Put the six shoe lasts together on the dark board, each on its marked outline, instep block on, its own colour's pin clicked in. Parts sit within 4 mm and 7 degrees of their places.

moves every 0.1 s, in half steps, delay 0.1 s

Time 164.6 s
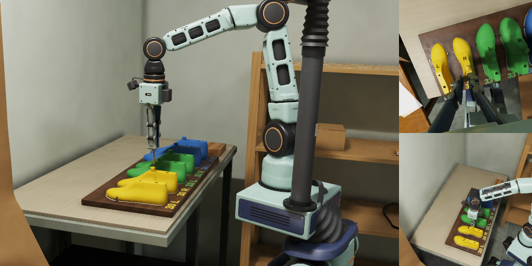C512 R463576566500600501527499596014e548479574

R467502409e448516520
R475500438e461512513
R483500460e475508506
R493500483
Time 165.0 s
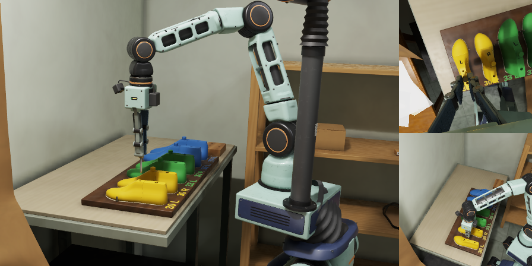C512 R457576549501600501527499596014e536482578

R498500496
hold
hold
hold
R502512502500500502500
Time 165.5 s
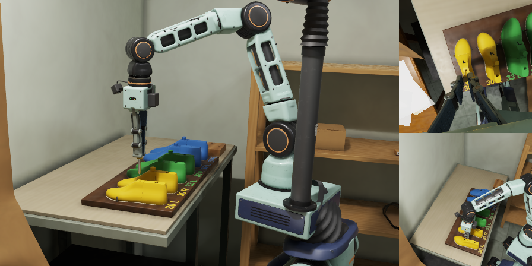C512 R456576547500600500527500596014e535483578

R504524502
R504526502
R502522502
R500518500
